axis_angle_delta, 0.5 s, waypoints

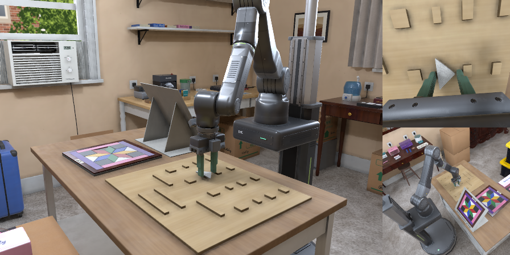R 533 133 30, -1 0 -100, -100 -1 1, 43. Base. Camera 1174 888 428, -59 -77 -25, -80 60 0

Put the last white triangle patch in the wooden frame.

position: 0.1 -0.4 0.9; gripper: 3.2
base: 0.0 0.0 0.0
